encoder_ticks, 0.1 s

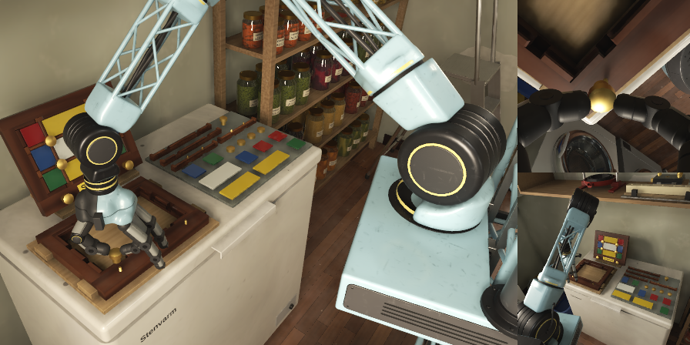R joints 18 52 45 111 -55 42 -145, 649 173 946, -1 1 -100, -91 -42 0, 19, tips 0 -24 158, 30 95 176, 0 19 161, -30 95 176. Torso joints 620. Base. Camera 141 690 1649, 28 -76 -58, -93 -37 4
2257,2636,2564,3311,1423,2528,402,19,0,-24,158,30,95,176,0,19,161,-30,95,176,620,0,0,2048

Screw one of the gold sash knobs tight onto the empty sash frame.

2253,2634,2560,3314,1419,2525,409,5,0,-14,153,30,95,176,0,5,153,-30,95,176,620,0,0,2048
